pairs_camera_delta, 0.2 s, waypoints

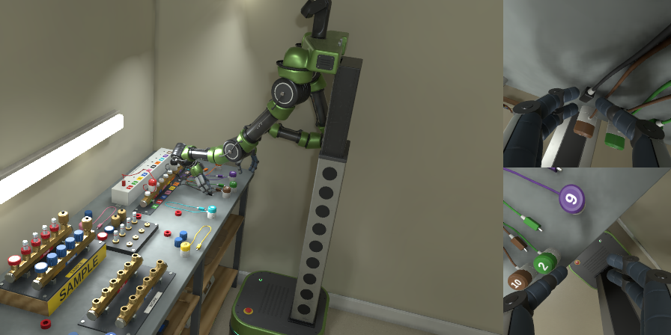R -28 13 2418, -11 90 41, 80 -17 57, 50, tips 0 -34 145, 12 33 147, -12 33 147. L -211 110 2347, 52 85 5, 15 -15 98, 20, tips 0 19 145, 12 -18 147, -12 -18 146. Base. Camera 1119, 10 -90 -41

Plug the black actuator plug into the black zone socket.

R: position x=+0 y=+0 z=+0 thumb thumb_x=+0 thumb_y=+1 thumb_z=+0 index index_x=+0 index_y=+0 index_z=+0 middle middle_x=+0 middle_y=+0 middle_z=+0 | L: position x=+0 y=+6 z=+2 rotation rx=+0.1 ry=-0.1 rz=+0.2 grip=+1 thumb thumb_x=+0 thumb_y=+0 thumb_z=+0 index index_x=+0 index_y=+0 index_z=+0 middle middle_x=+0 middle_y=+0 middle_z=+0 | base forward=+0 left=+0 turn_left=+0.0
